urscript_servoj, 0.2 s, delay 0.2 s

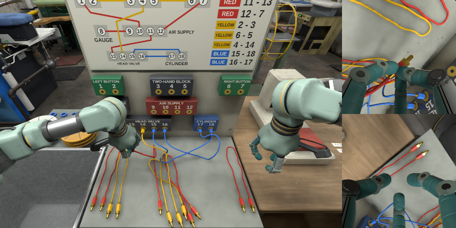R joints 80 56 -73 127 136 -135 9, 405 -291 1099, 5 -13 -99, -34 93 -14, 27, tips 0 -21 147, 19 11 147, -19 11 147. L joints 70 38 -76 112 97 -108 -16, 515 157 1012, 26 -5 -96, 50 86 9, 2, tips 0 4 142, 11 -3 145, -11 -3 145. Torso joints 487. Base. Head 0 40. Camera 111 -1 1532, 76 0 -65, 0 -100 0
servoj([1.4005, 0.9856, -1.2667, 2.2145, 2.3715, -2.3603, 0.1514]) # right
rq_move(206) # right
set_thumb([0.000, -0.021, 0.147]) # right
set_index([0.019, 0.011, 0.147]) # right
set_middle([-0.019, 0.011, 0.147]) # right
servoj([1.2287, 0.6716, -1.3336, 1.9554, 1.6910, -1.8818, -0.2771]) # left
rq_move(251) # left
set_thumb([0.000, 0.004, 0.142]) # left
set_index([0.011, -0.003, 0.145]) # left
set_middle([-0.011, -0.003, 0.145]) # left
set_torso([0.487])
set_base([0.000, 0.000, 0.0000])
set_head([0.0019, 0.7030])

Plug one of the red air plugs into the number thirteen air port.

set_thumb([0.000, -0.021, 0.146]) # right
set_index([0.019, 0.011, 0.146]) # right
servoj([1.1242, 0.7112, -1.3407, 2.0247, 1.2403, -1.7692, -1.1347]) # left
rq_move(255) # left
set_thumb([0.000, -0.002, 0.139]) # left
set_index([-0.007, 0.005, 0.133]) # left
set_middle([0.007, 0.004, 0.133]) # left
set_base([0.000, 0.000, 0.0001])
